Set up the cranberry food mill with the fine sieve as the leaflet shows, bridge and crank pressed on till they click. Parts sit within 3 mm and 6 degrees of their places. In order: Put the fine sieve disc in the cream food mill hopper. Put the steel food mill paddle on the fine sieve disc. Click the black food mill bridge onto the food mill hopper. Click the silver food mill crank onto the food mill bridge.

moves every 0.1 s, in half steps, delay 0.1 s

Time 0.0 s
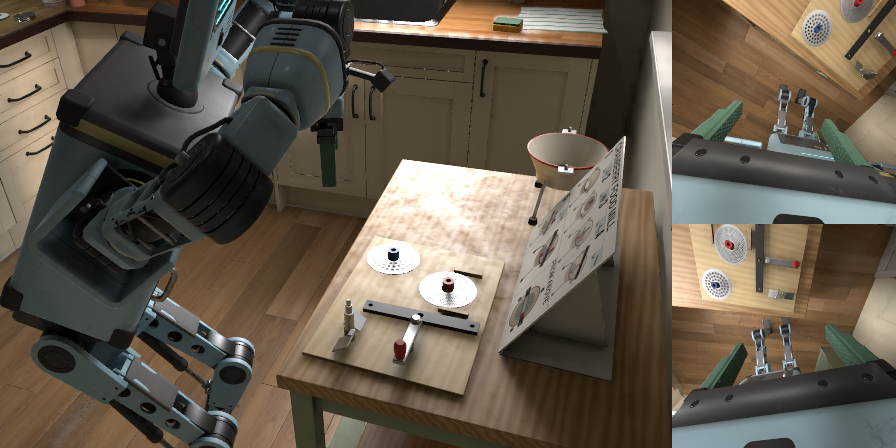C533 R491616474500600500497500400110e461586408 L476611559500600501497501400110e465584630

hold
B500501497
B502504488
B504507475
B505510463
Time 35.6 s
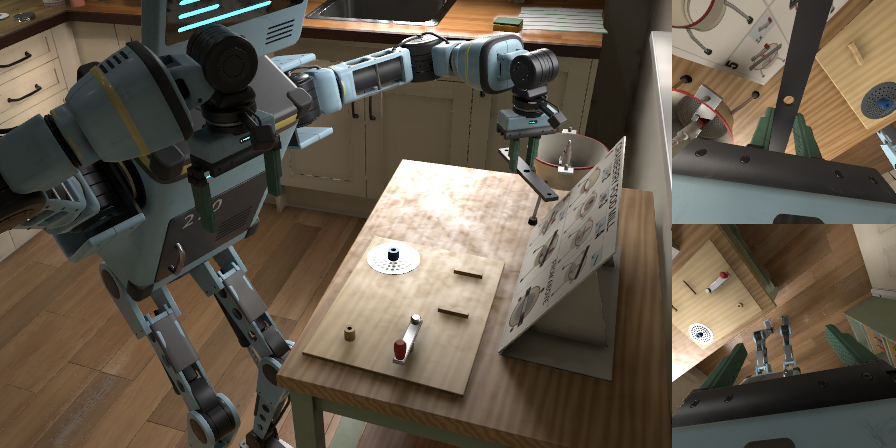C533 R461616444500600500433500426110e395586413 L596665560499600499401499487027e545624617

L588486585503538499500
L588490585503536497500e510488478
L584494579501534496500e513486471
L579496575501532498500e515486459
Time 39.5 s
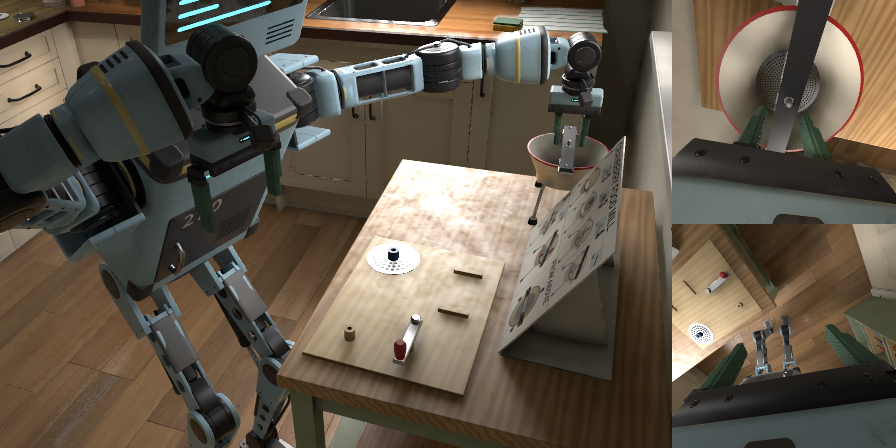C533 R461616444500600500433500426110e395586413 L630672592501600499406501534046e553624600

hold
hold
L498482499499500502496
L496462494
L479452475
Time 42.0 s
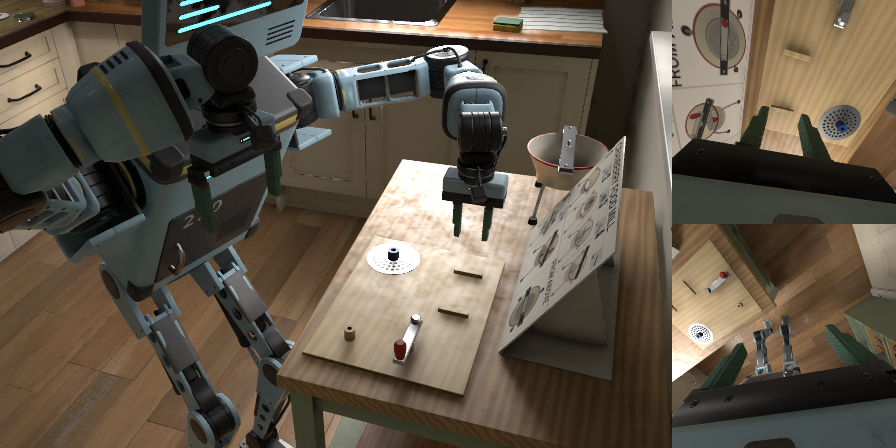C533 R461616444500600500433500426110e395586413 L552677502501600500407500537042e556622576

L420536410e494508404
L422532410
L425532413500502500500
L431530420
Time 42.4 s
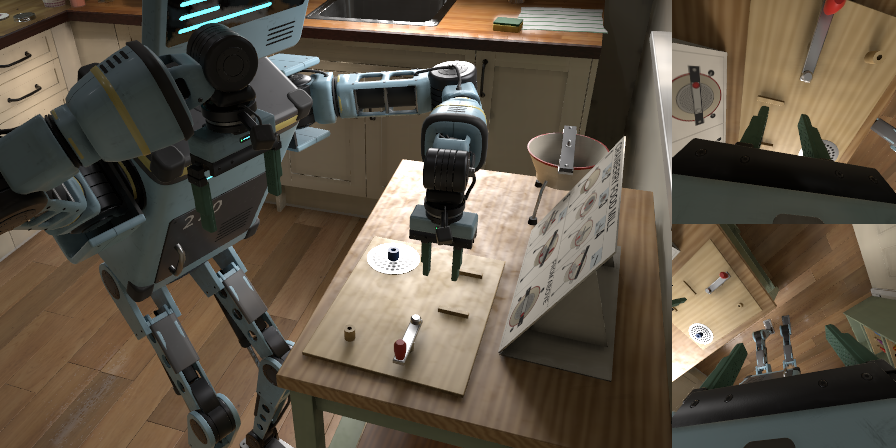C533 R461616444500600500433500426110e395586413 L537684485500600500407500538042e554623560

L443526433
L456520450e479506446
L470512466
L482506479
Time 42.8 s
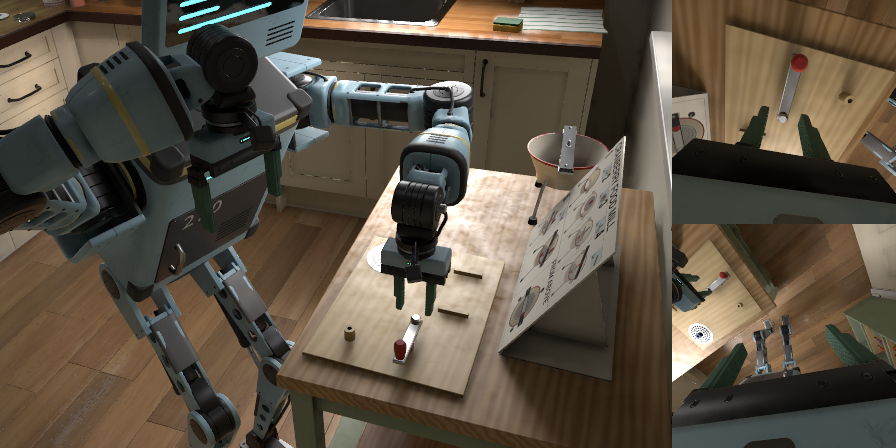C533 R461616444500600500433500426110e395586413 L524690470500600500408500539042e548626542

hold
hold
L500500500
hold
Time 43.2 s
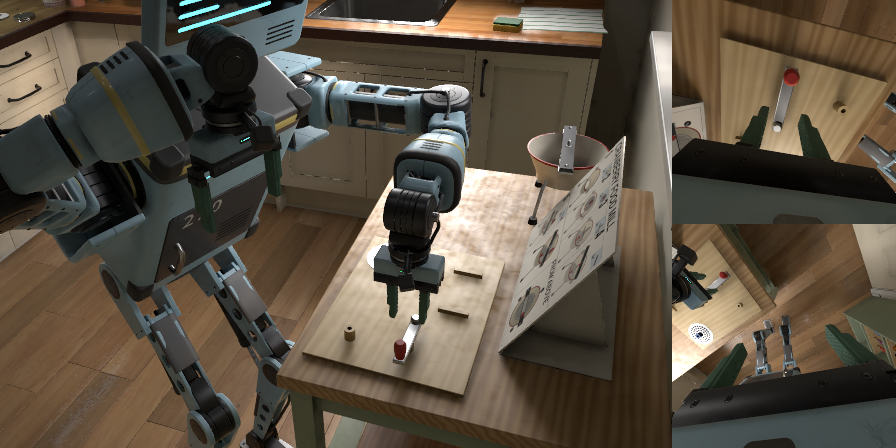C533 R461616444500600500433500426110e395586413 L522690468500600500408500539042e548627540

hold
hold
L500514500500502500500
L500530500
L501544498500502500500
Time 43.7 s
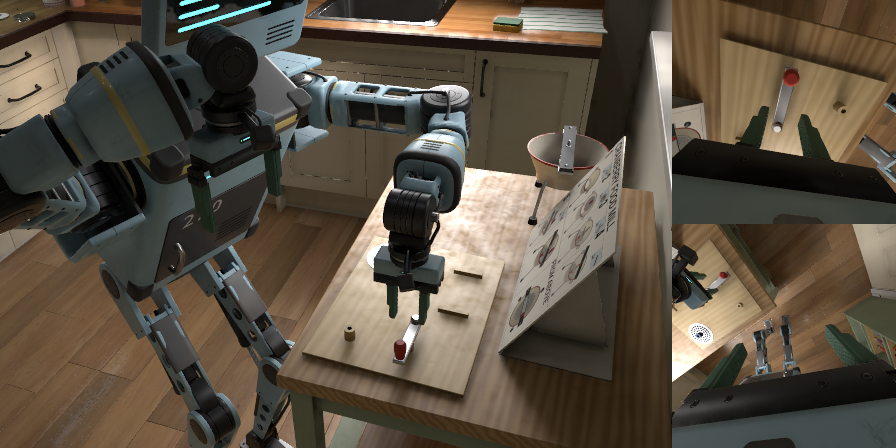C533 R461616444500600500433500426110e395586413 L522692468500600500408500539042e548628540

L503550499500502500500
L500550500
L500546500
L500536500e496512492
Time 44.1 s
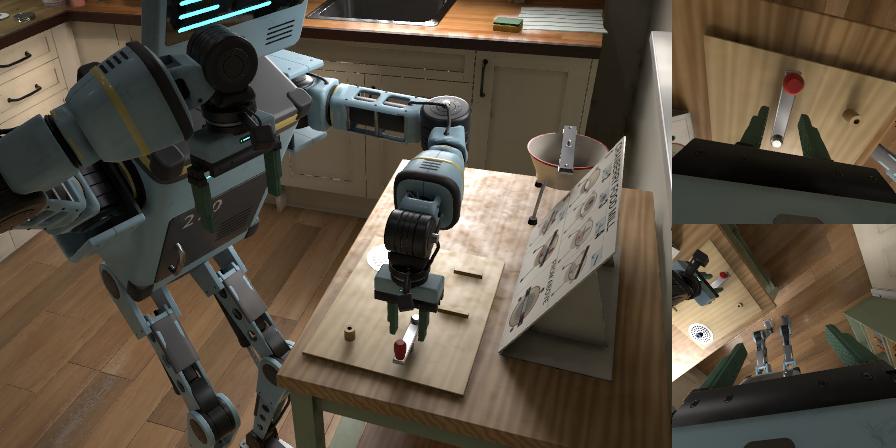C533 R461616444500600500433500426110e395586413 L522703468500600500409500540042e547634539

L503524499
hold
hold
L500500500500500500460
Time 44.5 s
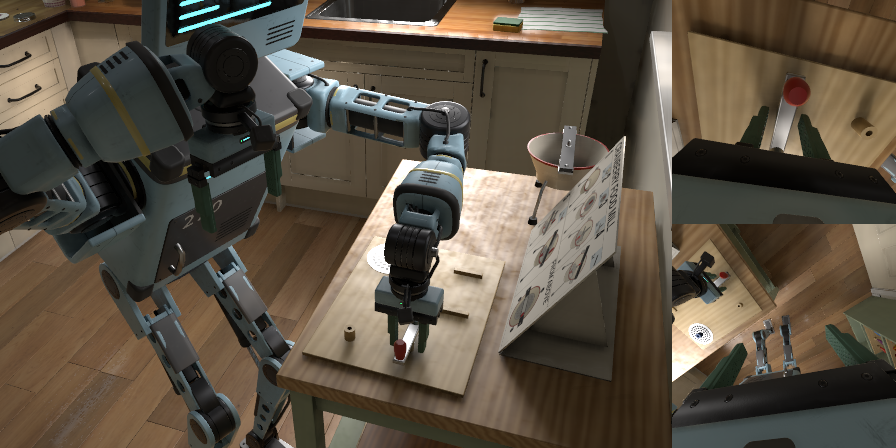C533 R461616444500600500433500426110e395586413 L522707468500600500409500540042e547635539

L500500500500500500460
L499500502500500500462
hold
L500500500
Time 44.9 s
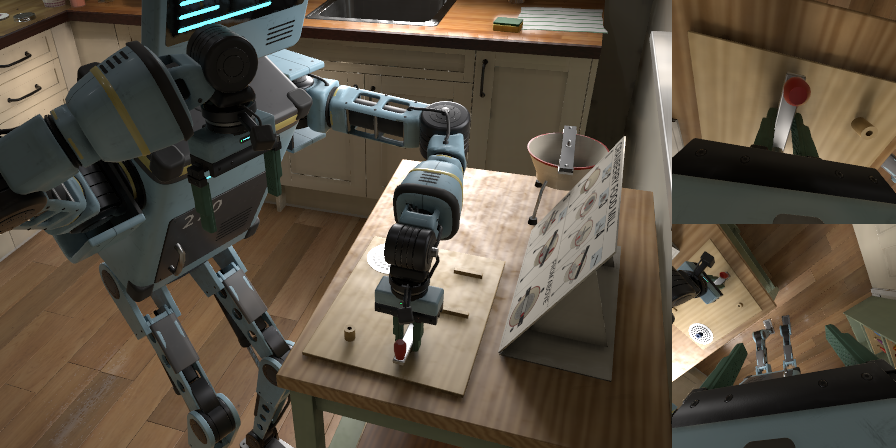C533 R461616444500600500433500426110e395586413 L522707468500600500409500540021e547635539

hold
hold
L500480500
L500458500
L505432508
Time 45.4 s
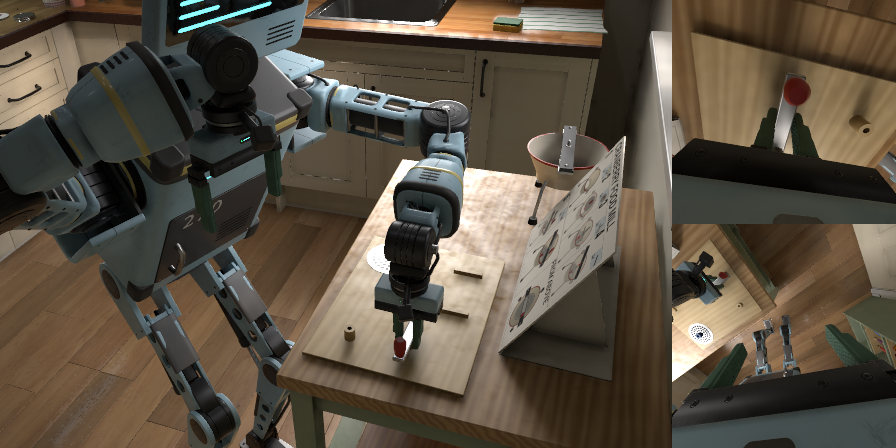C533 R461616444500600500433500426110e395586413 L522703468500600500409500540021e547633539

L516420521
L541426546e522458552
L565442572502498501500e528466580
L579456588e529476602
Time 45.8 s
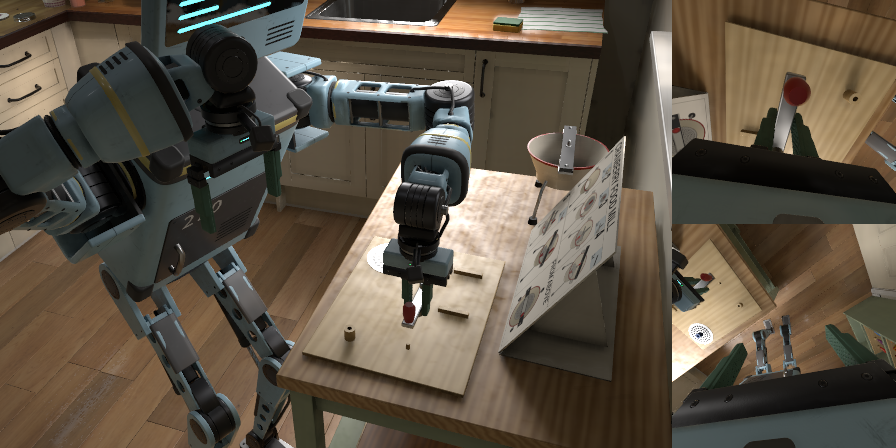C533 R461616444500600500433500426110e395586413 L531688477500600500408500540021e552625551

L582466591e523486606
L582472591500498500500e516492603
L581474593e508490601
L581474593
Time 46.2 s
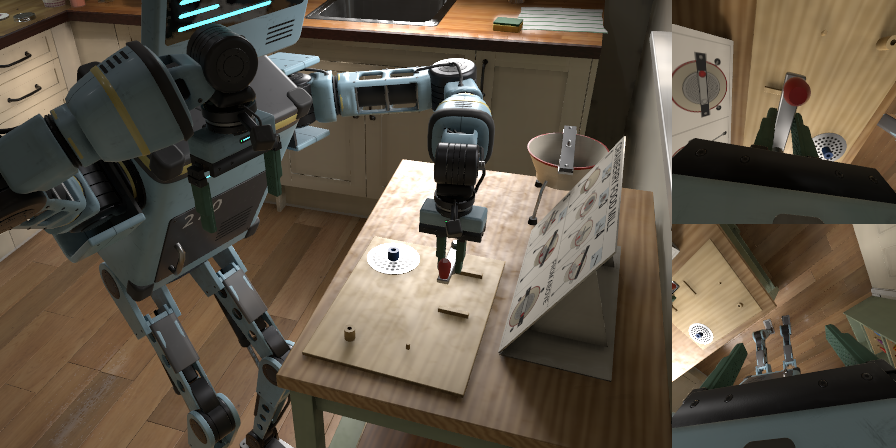C533 R461616444500600500433500426110e395586413 L546682495500600500408500539021e555623568

L582474591500498500500
L581474593
L581472593
Re500502500 L581474593503498499500e485496571
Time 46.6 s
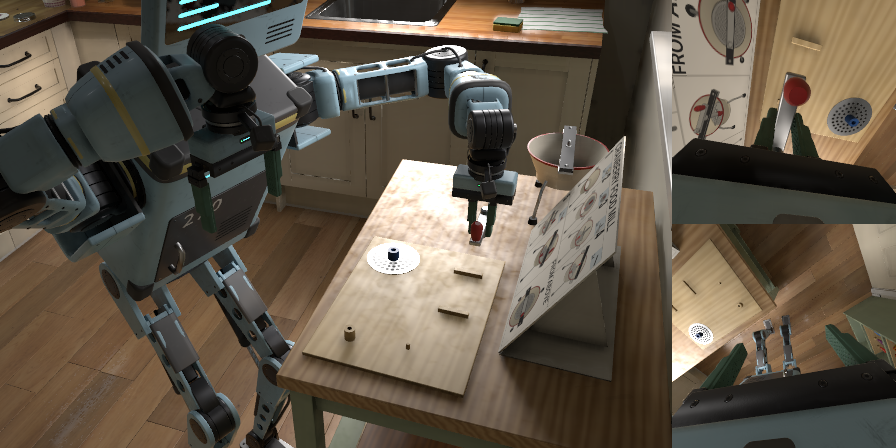C533 R461616444500600500433500426110e395586413 L566676517500600499408500538021e554623593

L582474591e484496562
L580474590500498500500e482498555
L581472593500498500500e484502550
L581474593e484498539
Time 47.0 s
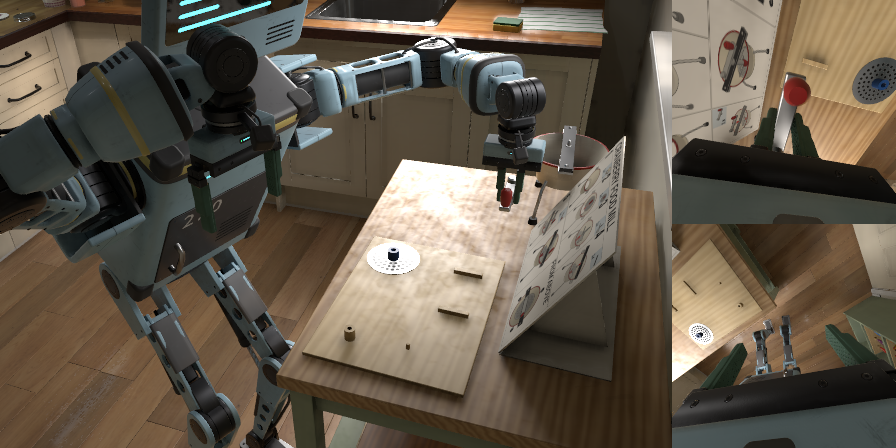C533 R461616444500600500433500426110e395586413 L584670537500600500407500537021e550623606

L579474592501498498500
L579476592
L582476591501498498500
L582482591
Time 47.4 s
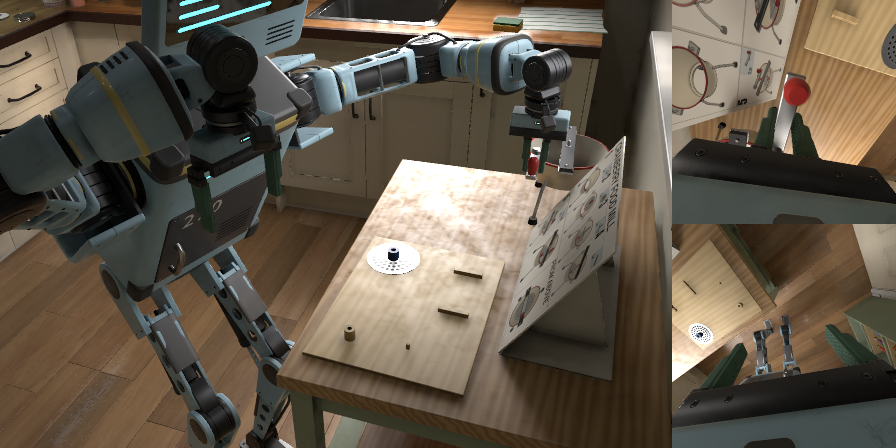C533 R461616444500600500433500426110e395586413 L601665557500600500407500536021e548622611

L581484593500498500500
L578486590
L575490582503498499500e509484469
L564492570
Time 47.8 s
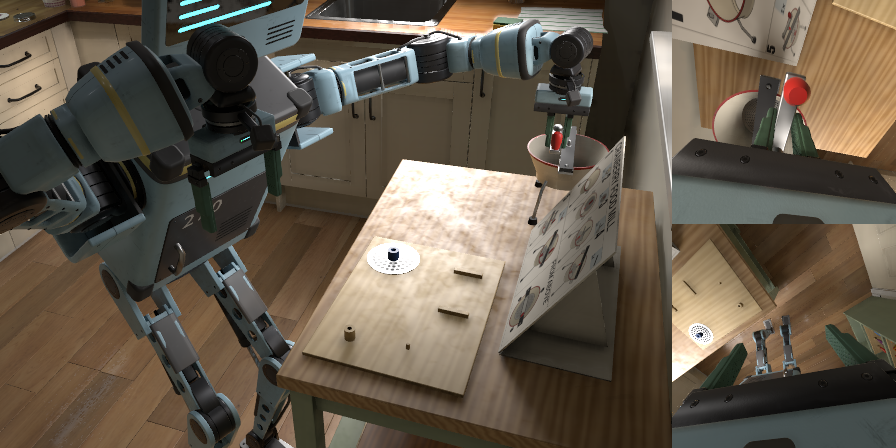C533 R461616444500600500433500426110e395586413 L618662576499600500406499535021e550621607

L552494555
L538498537501498498500
L525500524
L513500511
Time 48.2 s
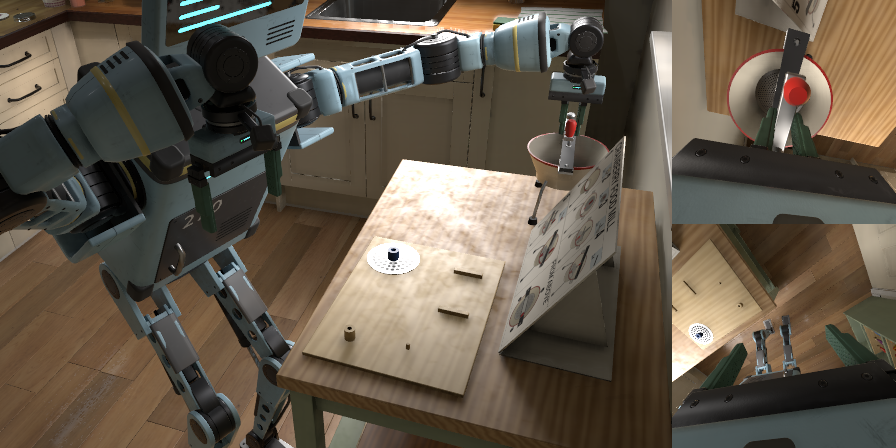C533 R461616444500600500433500426110e395586413 L627661585499600500406500533021e552619599

hold
hold
hold
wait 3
L500510500
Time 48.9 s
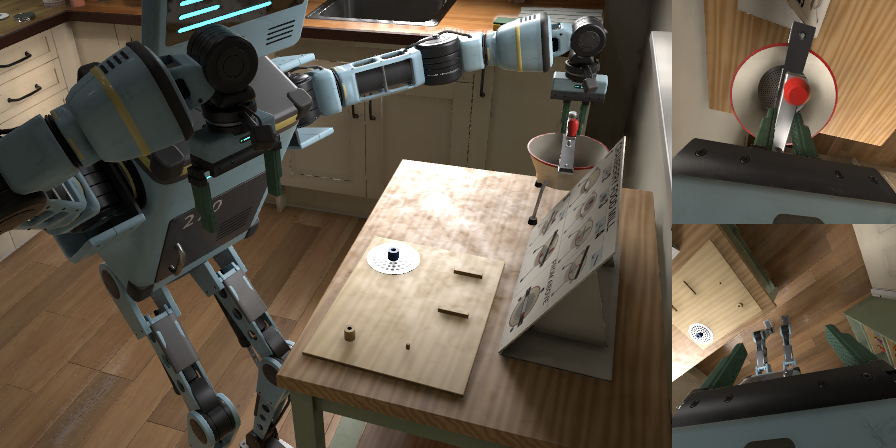C533 R461616444500600500433500426110e395586413 L627661586500600500406500534021e552619599

L499520502
L499524502
L500524500
L500524500
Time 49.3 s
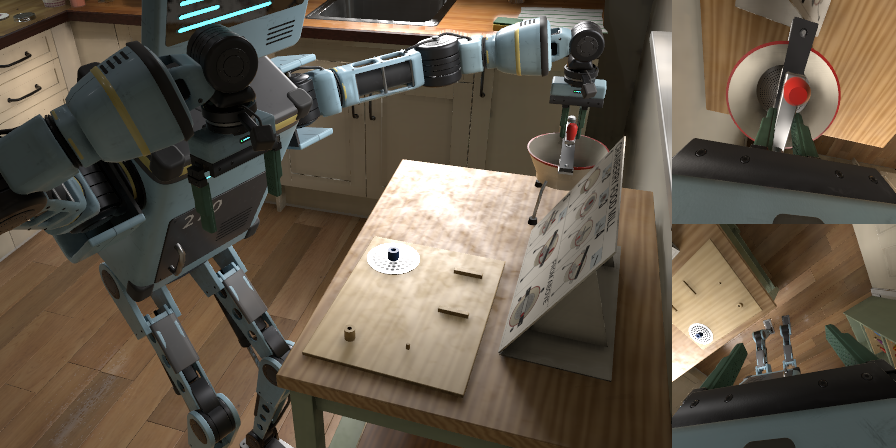C533 R461616444500600500433500426110e395586413 L627665586500600500406500533021e552621600

L500522500
L500520500
L502528501500500500500
hold
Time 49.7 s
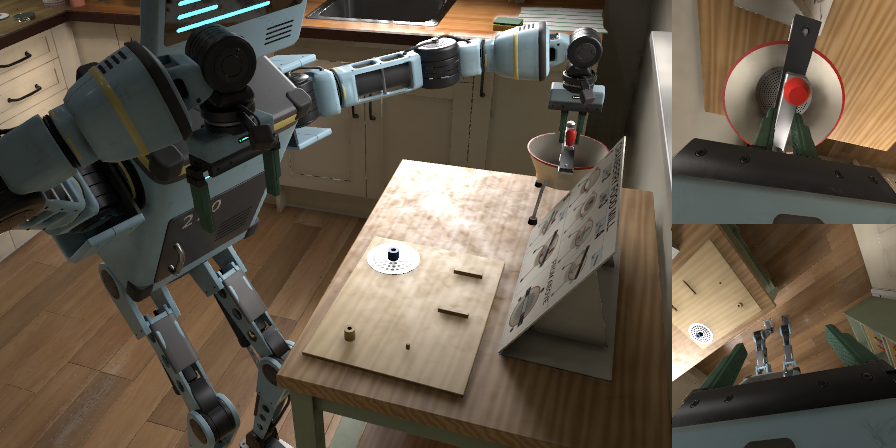C533 R460616444500600500433500426110e395586413 L627667586501600500406501534021e552622601

L501524503
L501512503
L501500503
L501492503
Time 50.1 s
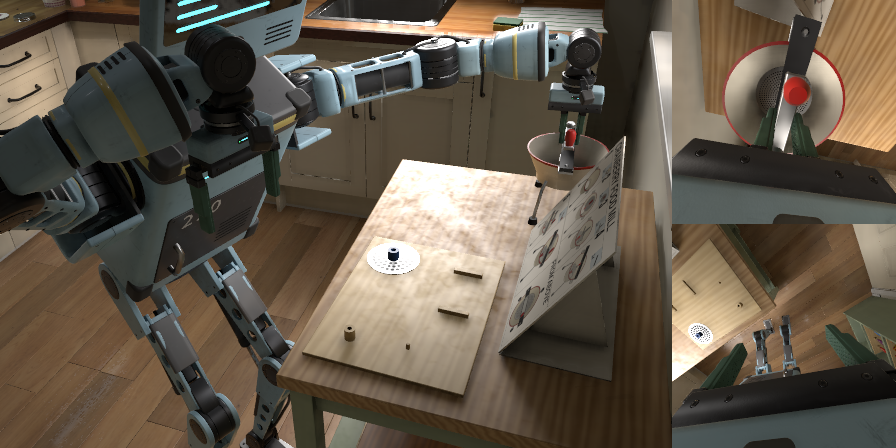C533 R461616444500600500433500426110e395586413 L627667586501600500406501534021e552622601

L499486502
L498486499
hold
hold
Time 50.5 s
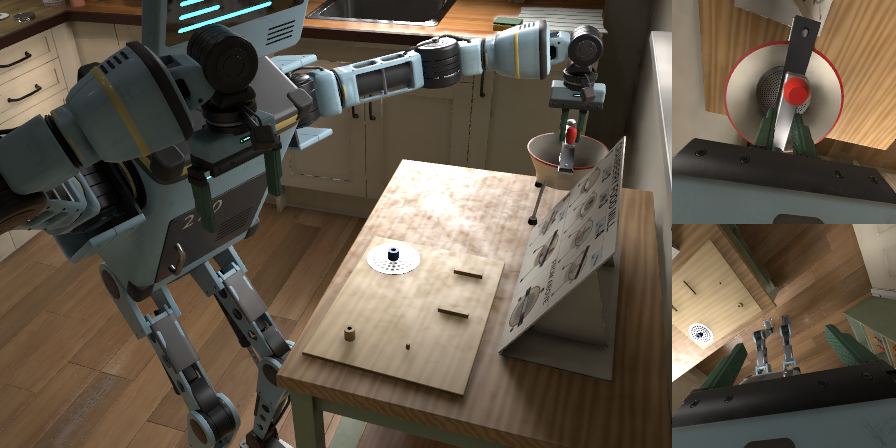C533 R461616444500600500433500426110e395586413 L627666586500600500406500533021e552622601

L500494500
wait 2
L500502500
L500508500
hold
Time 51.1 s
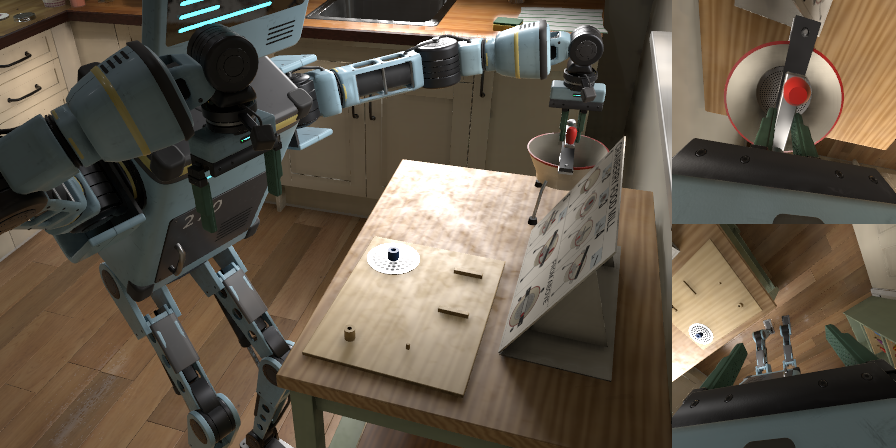C533 R461616444500600500433500426110e395586413 L627667586500600500406500534021e552622601

L500504500500500500518
hold
hold
hold
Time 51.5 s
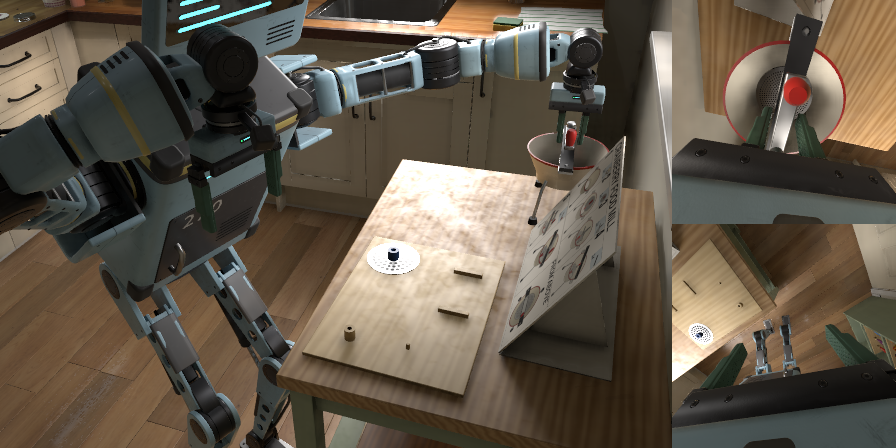C533 R461616444500600500433500426110e395586413 L627667586501600500406500534039e552622601

hold
hold
L500482500
L496462499
L483436494499500497500
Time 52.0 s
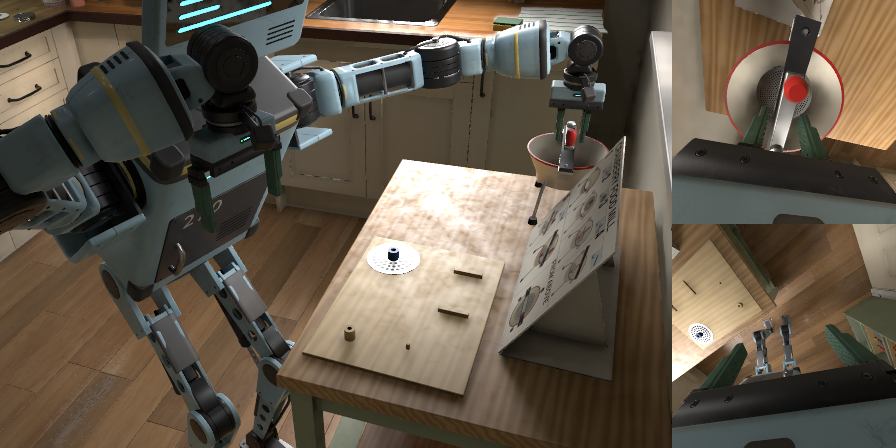C533 R461616444500600500433500426110e395586413 L627663586500600500406500533039e552621600

L469422491498500493540e481472546
L449436488498500493540e474488565
L433460485499500496540
L426476482499500496540
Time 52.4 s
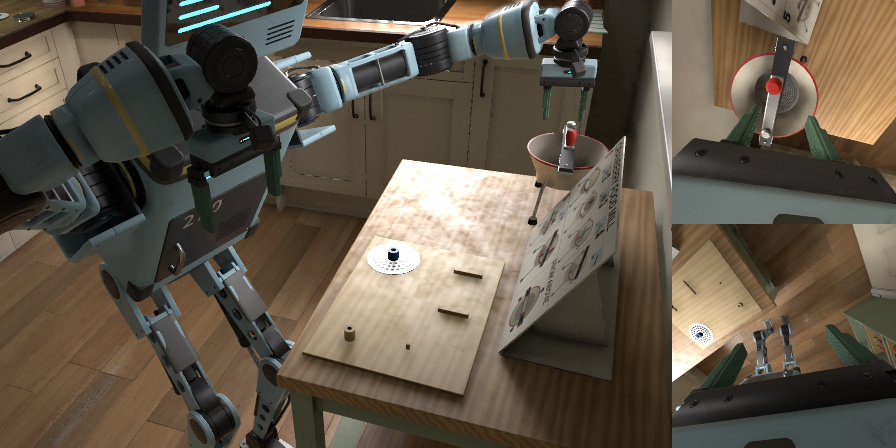C533 R461616444500600500433500426110e395586413 L617651583505600500406505533076e547619613

L417484477498500495534
L408494473498500495500
L401502473498500495500
L401508473498500495500
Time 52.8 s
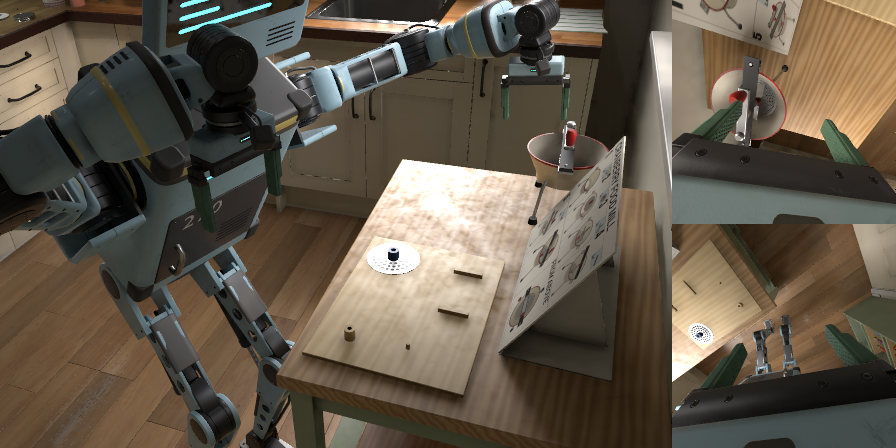C533 R461616444500600500433500426110e395586413 L597649578511599498406511533110e539624626

L413512475499500497500
L429512479499500497500
L450508484
L467506490
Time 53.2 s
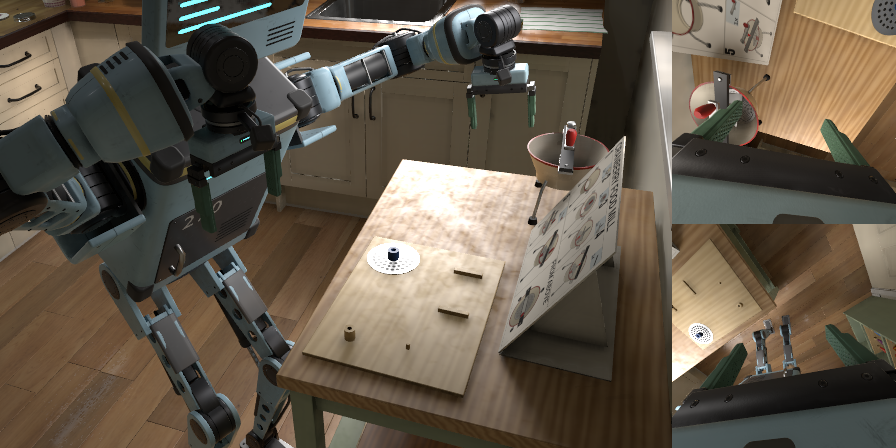C533 R461616444500600500433500426110e395586413 L582651573514599498407514533110e534627633

L484504496500500500500
L494502498
hold
hold
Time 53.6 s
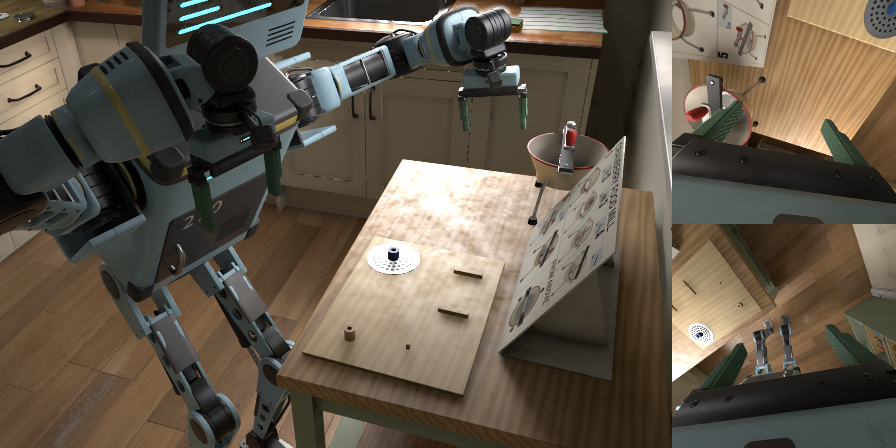C533 R461616444500600500433500426110e395586413 L580651573514599498407514533110e534628633

hold
hold
hold
hold
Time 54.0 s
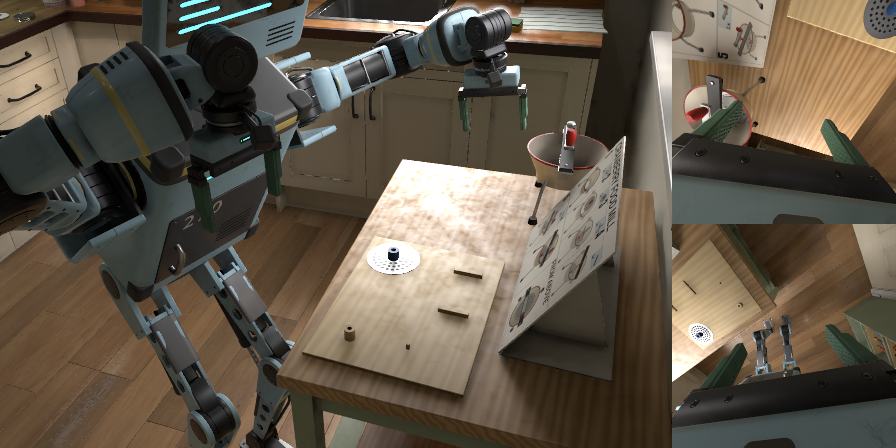C533 R461616444500600500433500426110e395586413 L580651573514599498407514533110e534628633

hold
hold
hold
hold
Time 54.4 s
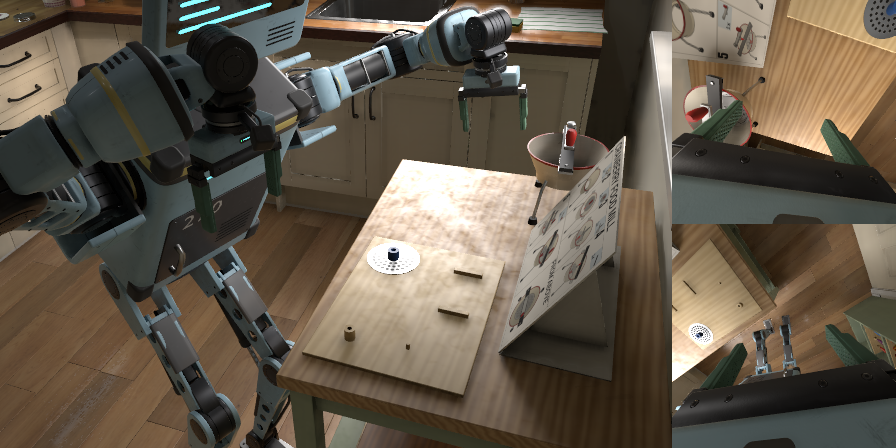C533 R461616444500600500433500426110e395586413 L580651573514599498407514533110e534628633

done
